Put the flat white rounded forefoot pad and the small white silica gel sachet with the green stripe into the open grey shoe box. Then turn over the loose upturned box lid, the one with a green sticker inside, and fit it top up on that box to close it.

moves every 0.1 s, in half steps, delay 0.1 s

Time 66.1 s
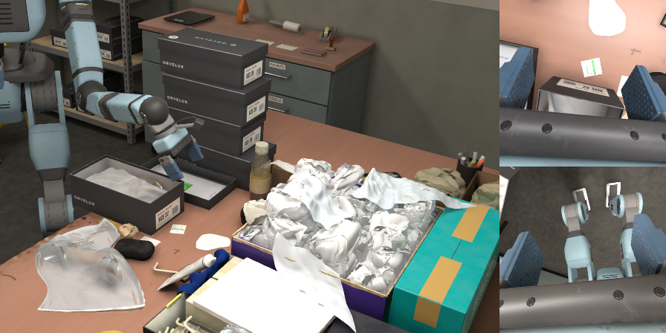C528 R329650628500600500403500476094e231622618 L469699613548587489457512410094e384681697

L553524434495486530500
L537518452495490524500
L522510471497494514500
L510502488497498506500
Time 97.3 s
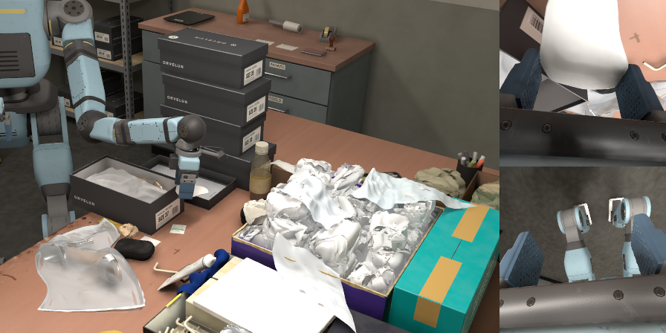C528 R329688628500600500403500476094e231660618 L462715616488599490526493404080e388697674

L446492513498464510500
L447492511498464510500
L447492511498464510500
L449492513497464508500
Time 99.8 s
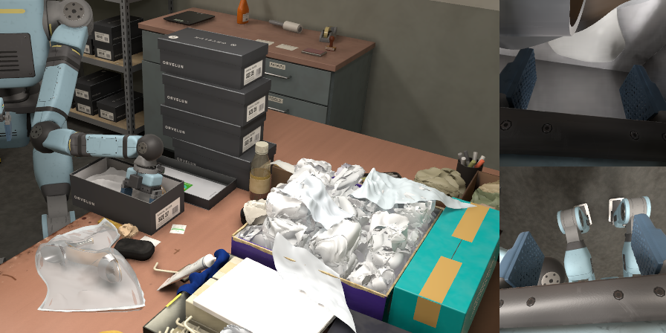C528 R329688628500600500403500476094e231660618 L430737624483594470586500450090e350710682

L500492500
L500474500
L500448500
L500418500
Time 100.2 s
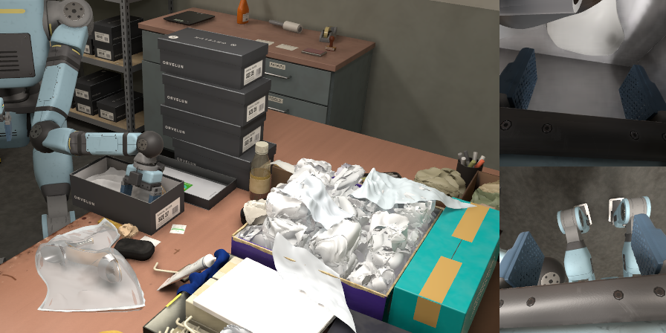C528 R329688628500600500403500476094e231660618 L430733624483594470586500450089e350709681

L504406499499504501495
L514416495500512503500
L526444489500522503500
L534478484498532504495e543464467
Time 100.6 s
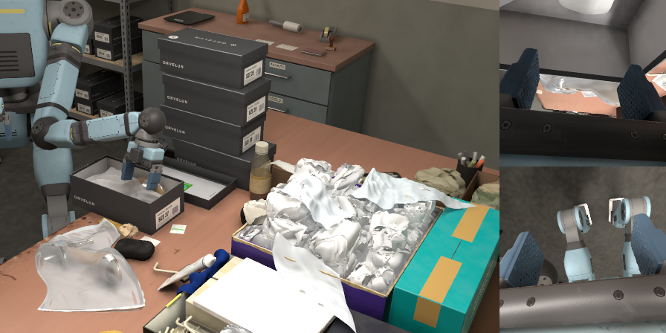C528 R329688628500600500403500476094e231660618 L432715623480594471583500445084e353704676

L537498484497536506500e535446456
L537502484498538504495e537442457
L540504484497538503500e543446465
L540504484497536503495e546450470
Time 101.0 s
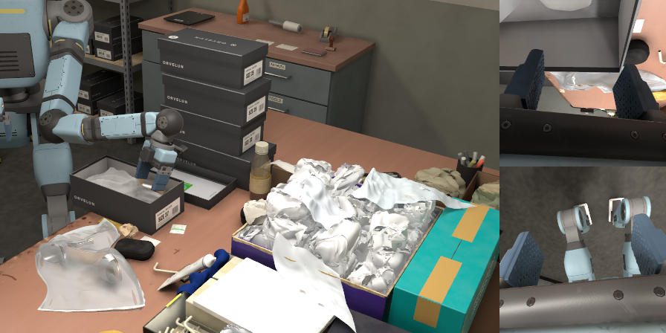C528 R329688628500600500403500476094e231660618 L440714619470592477564502424074e363694668

L541504486498536504500e553456478
L540504487498536504495e557460485
L540504487497536503500e561464489
L541502486497538503495e561466495
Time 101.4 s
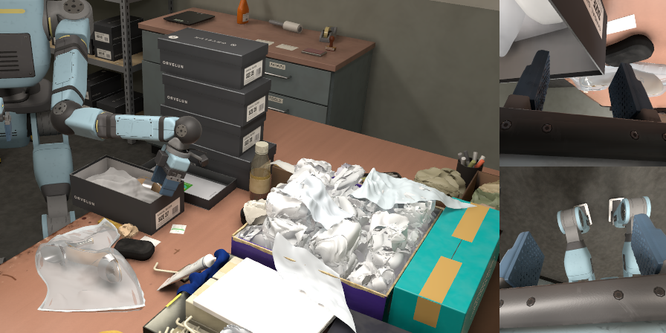C528 R329688628500600500403500476094e231660618 L449715616461591485541502409064e374684662

L541506486497538503500e568472502
L539510486497536503495
L533526491498536504500
L524552494497536506500
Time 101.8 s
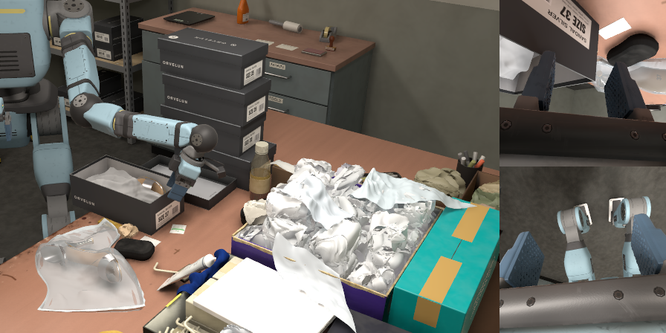C528 R329688628500600500403500476094e231660618 L458717613456589496513501401054e389678663

L516574496496530504500
L507584499499520501500
L501574501500512500500
L499552501
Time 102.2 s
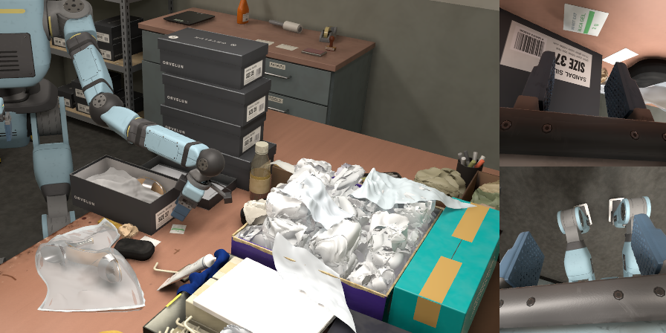C528 R329688628500600500403500476094e231660618 L461733612453588504492501400054e402679668

L500528500
L500512500
hold
hold
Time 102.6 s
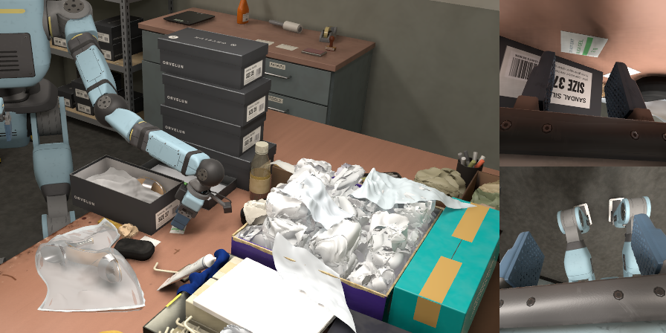C528 R329688628500600500403500476094e231660618 L461738612453588505491500400054e405680671

hold
L497514503
L493526504
L493526504499500501500
L496518501
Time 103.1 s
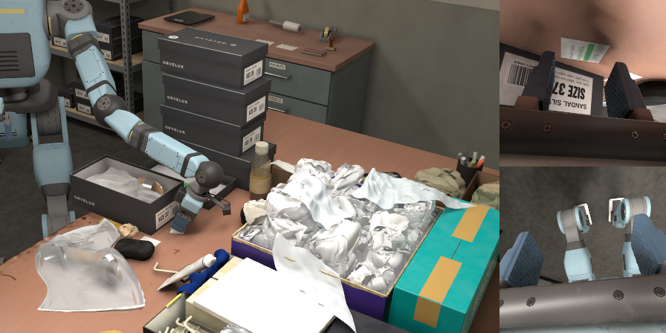C528 R329688628500600500403500476094e231660618 L460741613453588504491500400054e404682671

L500514500
L500514500
L501514501500500500497
L501514501500500500496
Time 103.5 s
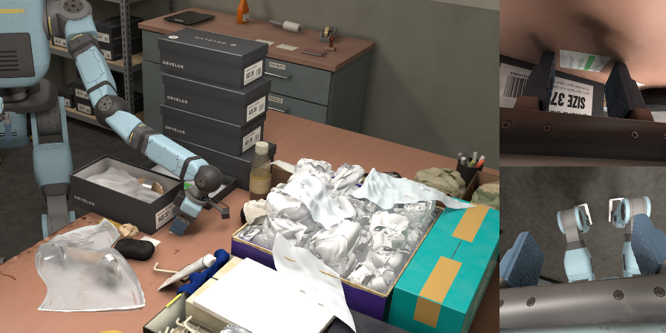C528 R328688628500600500403500476094e231660618 L459744613453588504491500400054e405682672

hold
L501514499499500499496
hold
L500514497500500500496
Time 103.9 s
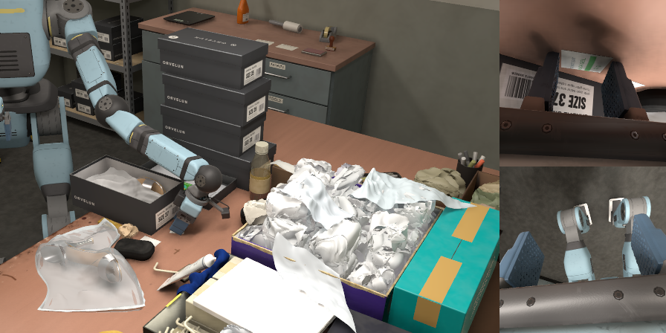C528 R328688628500600500403500476094e231660618 L460744613453588504492500400047e405682672

hold
L497514500499500501496
hold
hold
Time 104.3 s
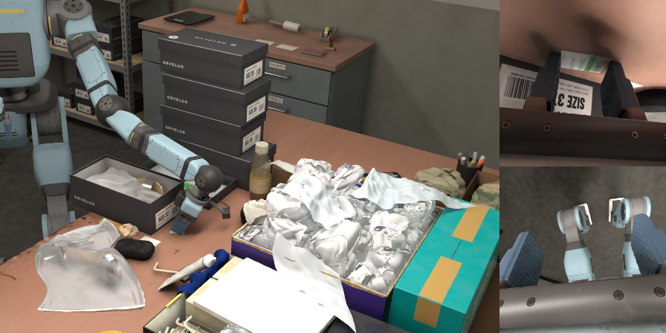C528 R329688628500600500403500476094e231660618 L460744613453588504492500400044e405682672

L497514500500502500496
hold
L496514498501500501500
hold
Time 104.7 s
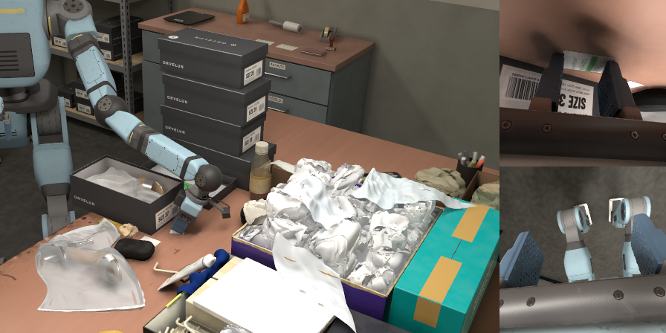C528 R329688628500600500403500476094e231660618 L460744613454589503492499400038e405683672

hold
hold
L501504499500500500497
hold
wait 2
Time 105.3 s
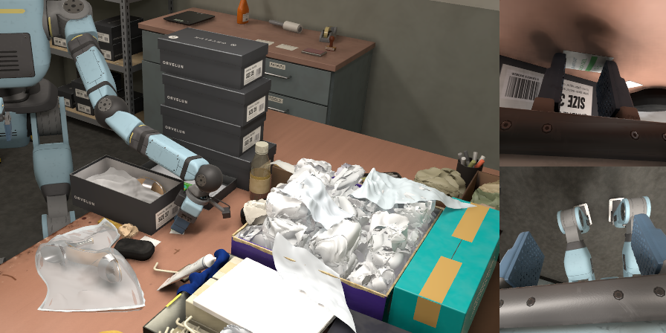C528 R329688628500600500403500476094e231660618 L460744613454589503492499400035e405683672

hold
L500500500500500500517
L499496499
L497494500501500501500
L496496498
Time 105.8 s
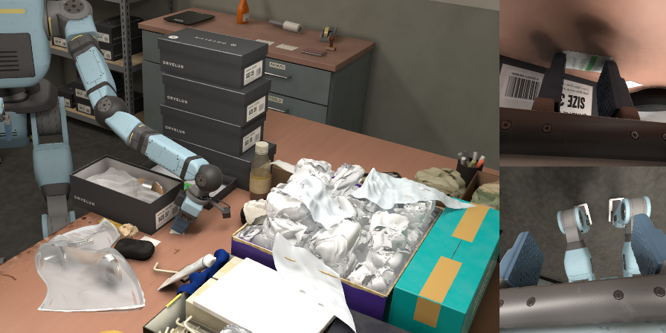C528 R329688628500600500403500476094e231660618 L460743613454589503492499400041e404683672

hold
L500502500
L501506499
L500508500
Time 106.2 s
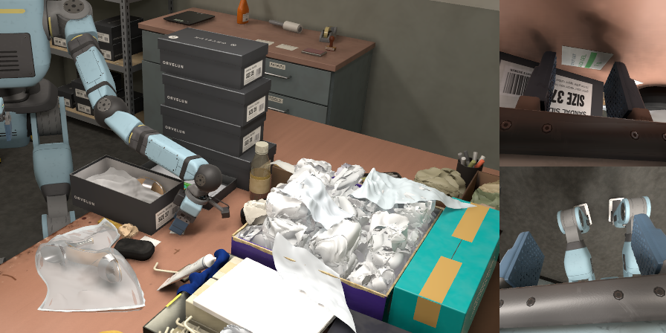C528 R329688628500600500403500476094e231660618 L460743613453588504492500400052e404682672

L500510500
L500512500
hold
L500512500501502501497
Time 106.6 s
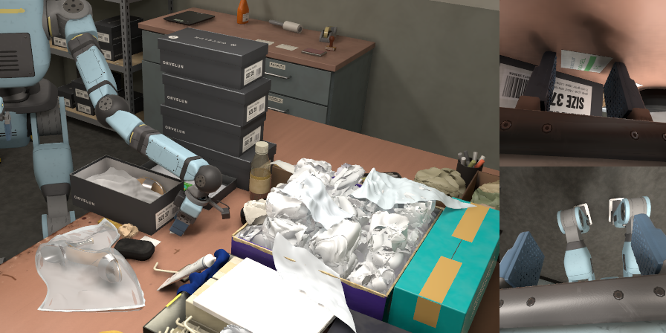C528 R329688628500600500403500476094e231660618 L460744613453588504492500400052e405682672

hold
L499512501500500500497
hold
L499512501501500501497
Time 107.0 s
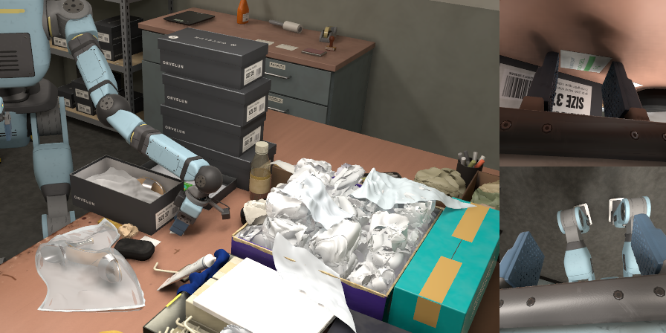C528 R329688628500600500403500476094e231660618 L460744613453588504491500400047e406682672

hold
L499512501500500500497
hold
hold
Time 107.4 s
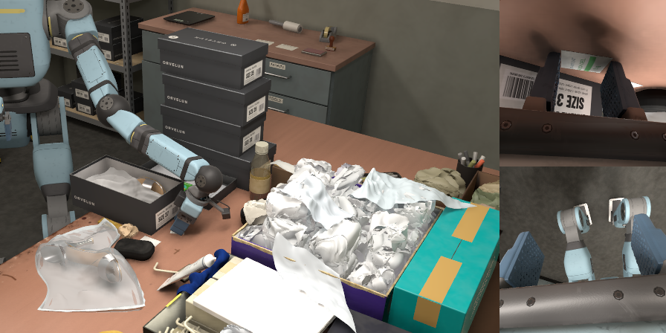C528 R329688628500600500403500476094e231660618 L460744613453588504492500400045e406682672

L497512500
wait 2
L497508500
L497500500
L500486500
L501470499
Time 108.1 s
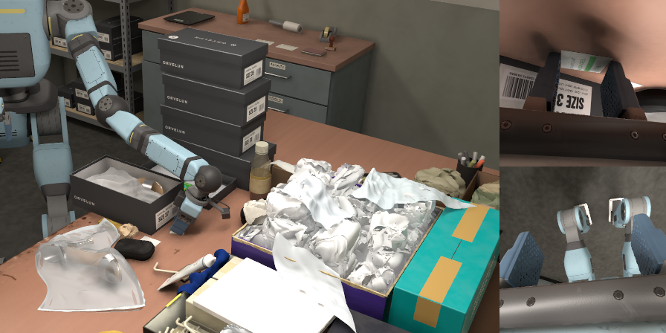C528 R329688628500600500403500476094e231660618 L460744613453588504491500400044e405682672

L501466499500500500497
L501472499
L503486500
hold
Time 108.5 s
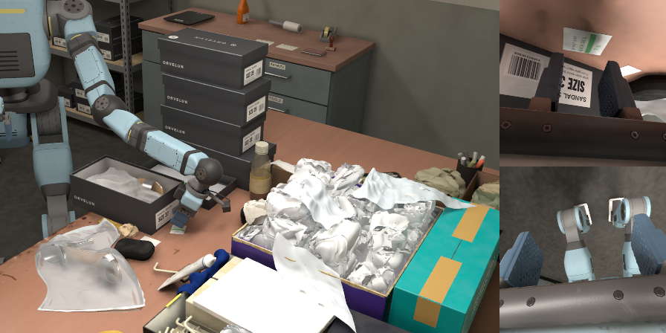C528 R329688628500600500403500476094e231660618 L460737612453588504492500400039e403681670

L500500500
hold
L500500500500500500513
hold
hold
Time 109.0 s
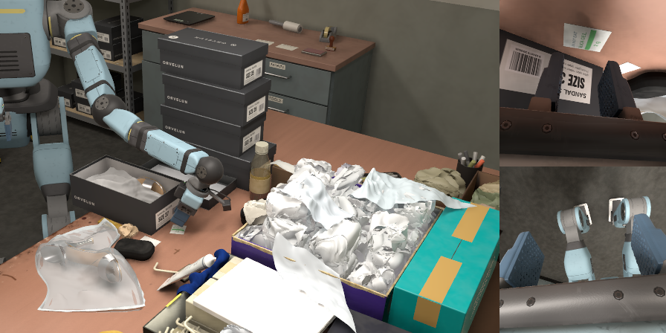C528 R329688628500600500403500476094e231660618 L460737612453588504491500400043e403681670

hold
L499506501
L497522503
L496532501
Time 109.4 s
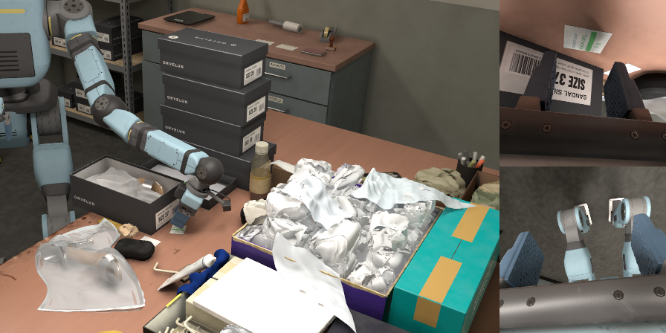C528 R329688628500600500403500476094e231660618 L460738613453588504491500400052e403681670

L497528500
L500520500
L500518500
L500514500
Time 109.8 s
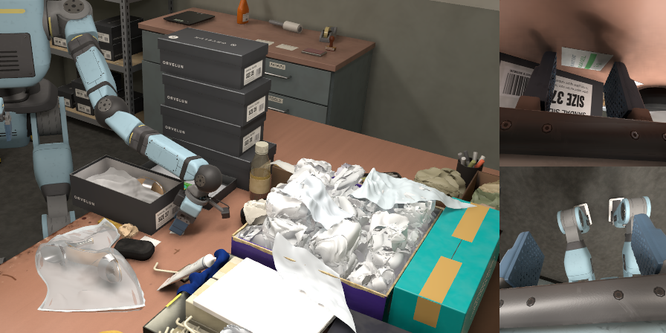C528 R329688628500600500403500476094e231660618 L460744613453588504491500400052e404682672

L500510500
L500510500500500500497
hold
hold
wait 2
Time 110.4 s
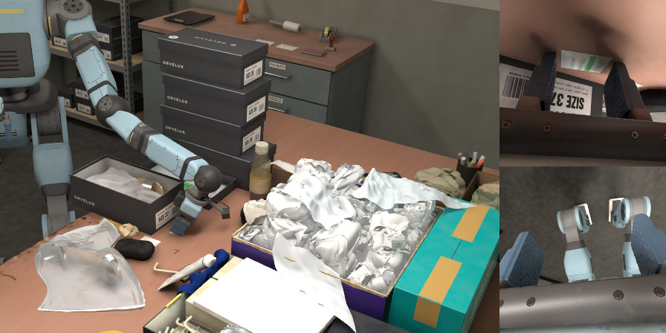C528 R329688628500600500403500476094e231660618 L460744613454588504491500400052e405682672

hold
L500510500500500500497
hold
L500510500500500500497
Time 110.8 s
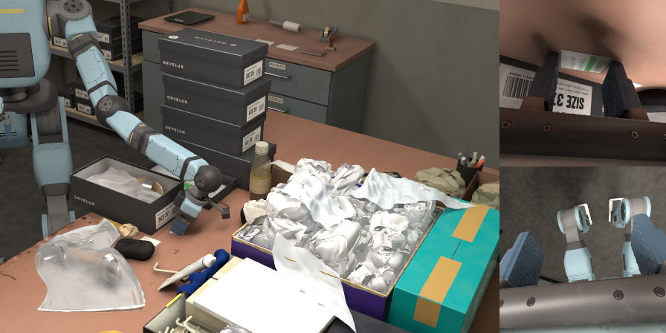C528 R329688628500600500403500476094e231660618 L460744613454588504492500400047e405682672

hold
L497510500501500501497
L497510500
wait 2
L499508501500502500496
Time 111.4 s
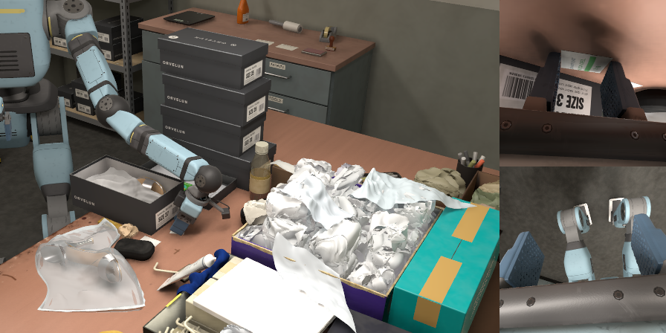C528 R329688628500600500403500476094e231660618 L460744613453588504492500400044e406682672

L499506501500502500509
L497502500
L497496500
L499488499
